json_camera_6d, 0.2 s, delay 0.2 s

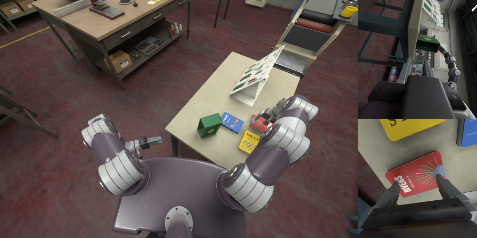R 570 24 892, 8 42 90, -77 -54 33, 94. L -126 136 869, 97 -21 13, 0 -51 -86, 31. Base. Camera 1627, 0 -51 -86
{"right": {"position": [0.570, 0.024, 0.892], "rotation": [-0.630, 0.724, -0.281, -0.772, -0.545, 0.326], "gripper": 0.094}, "left": {"position": [-0.126, 0.136, 0.869], "rotation": [-0.244, -0.837, 0.490, 0.002, -0.506, -0.863], "gripper": 0.031}, "base": [0.000, 0.000, 0.000]}

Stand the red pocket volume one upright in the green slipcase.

{"right": {"position": [0.569, 0.033, 0.908], "rotation": [-0.630, 0.725, -0.278, -0.772, -0.545, 0.326], "gripper": 0.094}, "left": {"position": [-0.126, 0.136, 0.869], "rotation": [-0.246, -0.836, 0.490, 0.004, -0.506, -0.862], "gripper": 0.032}, "base": [0.000, 0.000, 0.000]}
